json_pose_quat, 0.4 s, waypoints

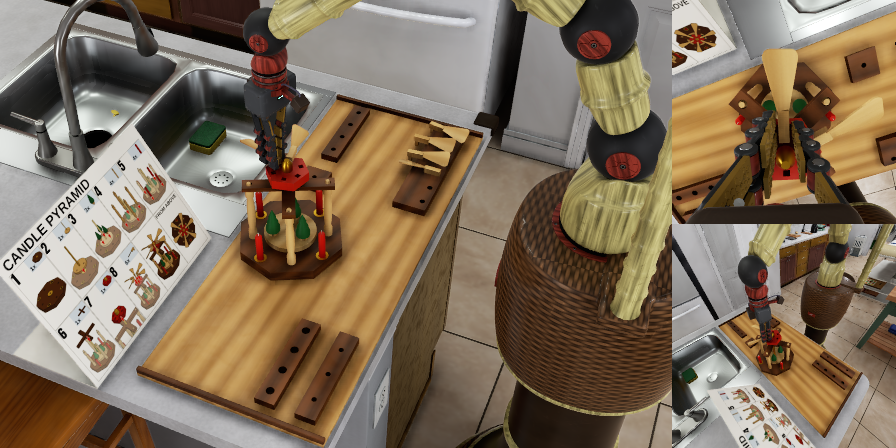R 669 14 236, 0 0 -100, -37 -93 0, 17. Base. Camera 94 1247 1385, 24 -67 -70, -94 -34 0
{"arm": {"position": [0.669, 0.014, 0.236], "rotation": [0.001, 0.982, -0.191, 0.002], "gripper": 0.017}, "base": [0.000, 0.000, 0.000]}

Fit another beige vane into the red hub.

{"arm": {"position": [0.665, 0.005, 0.282], "rotation": [0.001, 0.983, -0.184, 0.002], "gripper": 0.026}}
